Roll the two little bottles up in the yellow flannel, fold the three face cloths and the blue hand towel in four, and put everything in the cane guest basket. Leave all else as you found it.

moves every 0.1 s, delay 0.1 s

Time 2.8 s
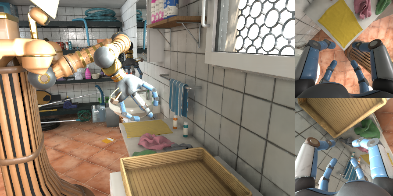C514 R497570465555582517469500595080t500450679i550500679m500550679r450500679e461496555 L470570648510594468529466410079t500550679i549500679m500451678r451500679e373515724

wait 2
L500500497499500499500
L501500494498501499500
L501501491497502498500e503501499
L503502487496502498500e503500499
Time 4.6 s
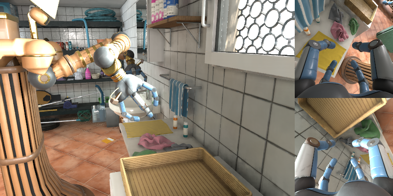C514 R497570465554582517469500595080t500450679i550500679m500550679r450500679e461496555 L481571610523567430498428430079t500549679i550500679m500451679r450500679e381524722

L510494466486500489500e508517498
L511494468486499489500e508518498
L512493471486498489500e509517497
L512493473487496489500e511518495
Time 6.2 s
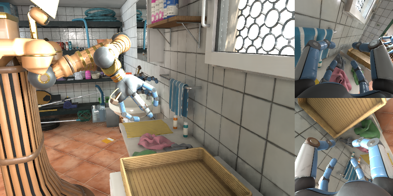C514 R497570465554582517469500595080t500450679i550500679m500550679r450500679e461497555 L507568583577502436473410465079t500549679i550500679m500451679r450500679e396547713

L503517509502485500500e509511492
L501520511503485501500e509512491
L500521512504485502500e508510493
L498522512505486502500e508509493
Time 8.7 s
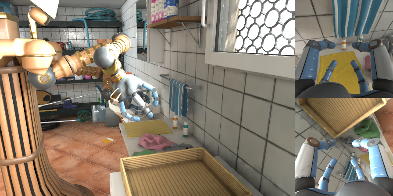C514 R497570465554582517469500595080t500450679i550500679m500550679r450500679e462498555 L497606608595531503524433430079t500549679i550500679m500451679r450500679e405560704

R500510485492500506500e503511502
R501513478490500509500e506516502
R501515472487499511500e507520503
R501516467483498513500e507524503
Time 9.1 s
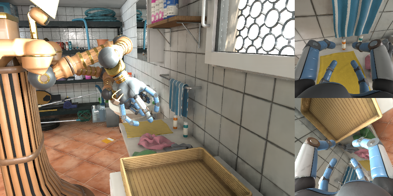C514 R498576456544590506468509594080t500450679i550500679m500550679r450500679e464503554 L497606608595531503524433430079t500549679i550500679m500451679r450500679e405560704

R502514461480498515500e507528505
R504511457477498515500e508533502
R507508453475497516500e508535502
R511504450473495516500e507536502
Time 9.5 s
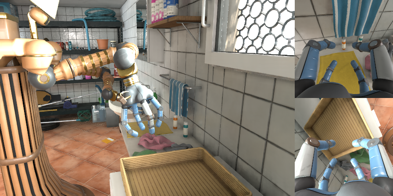C514 R499582437523595480460529587080t500450679i550500679m500550679r450500679e468515554 L497606608595531503524433430079t500549679i550500679m500451679r450500679e405560704

R515500450471493516500e506538502
R521495452470491516500e506542500
R528490455469489515500e505543499
R535487460469488515500e503545500
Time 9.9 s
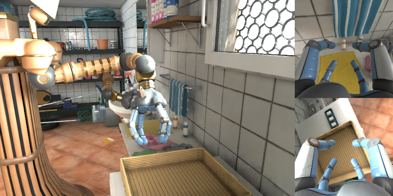C514 R505582417507585448444546568080t500450679i550500679m500550679r450500679e470526553 L497606608595531503524433430079t500549679i550500679m500451679r450500679e405560704

R542486467470486514500e502542498
R548487475471484512500e500543498
R552490484472483511500e499544497
R555492492475482510500e498540496
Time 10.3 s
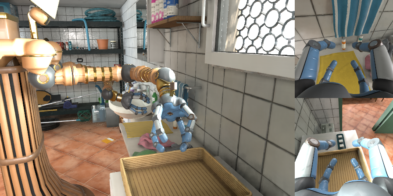C514 R526575400506553415420553527080t500450679i550500679m500550679r450500679e472547550 L497606608595531503524433430079t500549679i550500679m500451679r450500679e405560704

R554497499478482510500e498537494
R551501504480482509500e497533495
R548505509483483507500e496529496
R542507512486485506500e496525496
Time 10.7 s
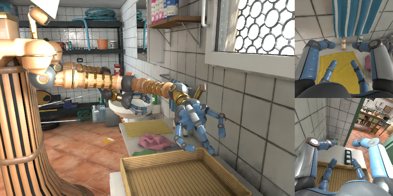C514 R548573399521530407410544494080t500450679i550500679m500550679r450500679e471556548 L497606608595531503524433430079t500549679i550500679m500451679r450500679e405560704

R535507512489487505500
R527506511491489504500
R518505509494491502500
R510503506497494501500
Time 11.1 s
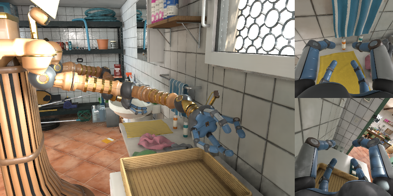C514 R566577404538516409411532469080t500450679i550500679m500550679r450500679e470566546 L497606608595531503524433430079t500549679i550500679m500451679r450500679e405560704

R503500503
hold
hold
hold
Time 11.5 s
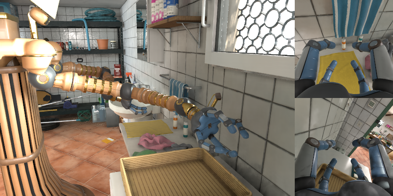C514 R568578405541515410412531465080t500450679i550500679m500550679r450500679e470566546 L497606608595531503524433430079t500549679i550500679m500451679r450500679e405560704

hold
hold
R498497501
hold
R498498501
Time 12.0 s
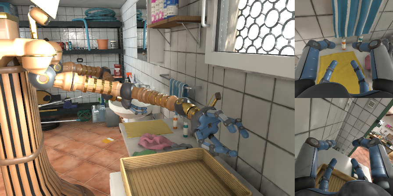C514 R568577405541515410412531465080t500450679i550500679m500550679r450500679e470566547 L497606608595531503524433430079t500549679i550500679m500451679r450500679e405560704

hold
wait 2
R498497500499500500500
R498494497498500501500
R498490494496499502500
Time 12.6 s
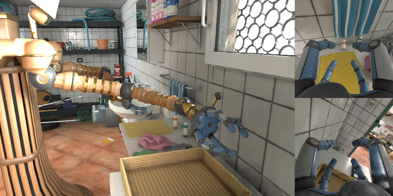C514 R568577405541514410411530465080t500450679i550500679m500550679r450500679e470566546 L497606608595531503524433430079t500549679i550500679m500451679r450500679e405560704

R498485491493498503500
R498480488491497504500e503501492
R498476486490496505500
R497473485488496507500
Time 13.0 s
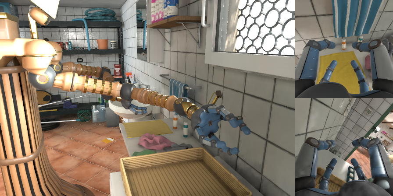C514 R568570400543506410411521459080t500450679i550500679m500550679r450500679e471564544 L497606608595531503524433430079t500549679i550500679m500451679r450500679e405560704

R497471484485496508500
R498469483484495510500
R499468483483494512500
R499468485481493513500
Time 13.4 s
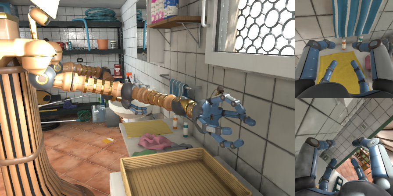C514 R568557393549494413413498451080t500450679i550500679m500550679r450500679e473563539 L497606608595531503524433430079t500549679i550500679m500451679r450500679e405560704

R498471485481493514500e503507482
R498474486481492516500e503508480
R499477487480492518500e503506480
R498483488481492520500
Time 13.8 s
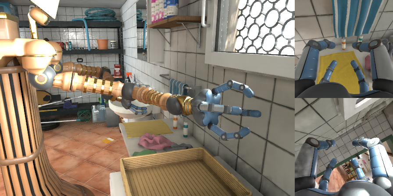C514 R569545387562483423424463447080t500450679i550500679m500550679r450500679e475564531 L497606608595531503524433430079t500549679i550500679m500451679r450500679e405560704

R497489489482491521500
R495495489482491522500e503503478
R494502489484491522500e503502477
R493509490487490522500e503500477
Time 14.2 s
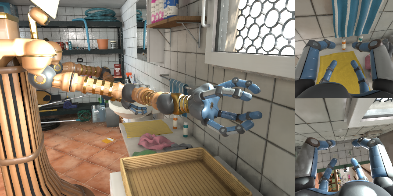C514 R569542383574486434445431453080t500450679i550500679m500550679r450500679e476564525 L497606608595531503524433430079t500549679i550500679m500451679r450500679e405560704

R492516493489488521500e503498477
R494521496493487518500e503496477
R497526501497485514500e502497477
R502528507500483510500e502495477
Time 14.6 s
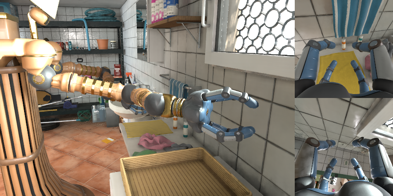C514 R567551380587503451481411460080t500450679i550500679m500550679r450500679e478563512 L497606608595531503524433430079t500549679i550500679m500451679r450500679e405560704

R506527513503482505500e502494477
R508523519505481501500e501495479
R507518522505480498500e501493478
R506512524505481496500e501493478
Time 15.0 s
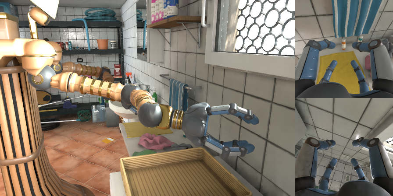C514 R570564387597510477498411454080t500450679i550500679m500550679r450500679e478560504 L497606608595531503524433430079t500549679i550500679m500451679r450500679e405560704

R504507524505482495500e500495481
R502503524504483494500e499497483
R499500521504485494500e499497483
R498497519503486494500e499496484
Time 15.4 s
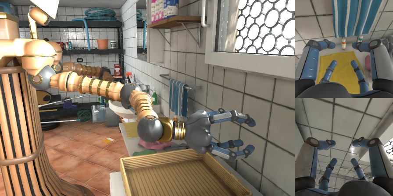C514 R572567398600503502504414448080t500450679i550500679m500550679r450500679e478558497 L497606608595531503524433430079t500549679i550500679m500451679r450500679e405560704

R496496517502488493500e499498486
R496495515502490494500e499499489
R496494512502491495500e499497488
R496495509501493496500e499498490
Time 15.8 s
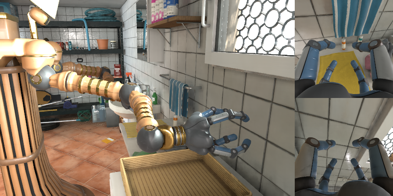C514 R571566405598494518505416446080t500450679i550500679m500550679r450500679e478556493 L497606608595531503524433430079t500549679i550500679m500451679r450500679e405560704

R496496507500495496500e499500493
R497497504
R498497502500499499500
hold
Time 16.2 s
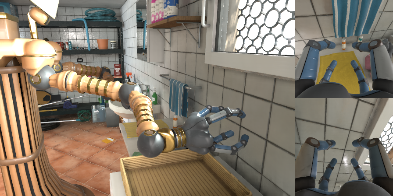C514 R570565408597490524505416446080t500450679i550500679m500550679r450500679e478556491 L497606608595531503524433430079t500549679i550500679m500451679r450500679e405560704

hold
hold
R498499500e498511500
Re496523500
Re494530500
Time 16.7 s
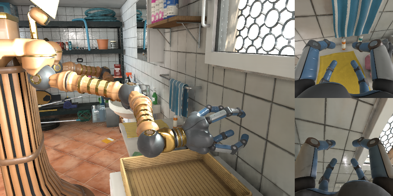C514 R570565408596490524505416446080t500450679i550500679m500550679r450500679e477561491 L497606608595531503524433430079t500549679i550500679m500451679r450500679e405560704

Re492532501
Re491531498
Re490530497
Re489531495
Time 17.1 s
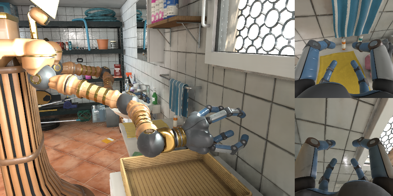C514 R570565408597491524506416446080t500450679i550500679m500550679r450500679e474573491 L497606608595531503524433430079t500549679i550500679m500451679r450500679e405560704

Re488531494
R498498501e488528492
Re487527492
Re486526491
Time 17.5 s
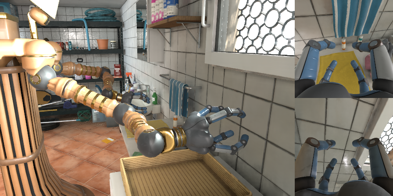C514 R570565408597491525506416446080t500450679i550500679m500550679r450500679e468586488 L497606608595531503524433430079t500549679i550500679m500451679r450500679e405560704

Re485525490
Re484524489
Re484522487
Re484521487
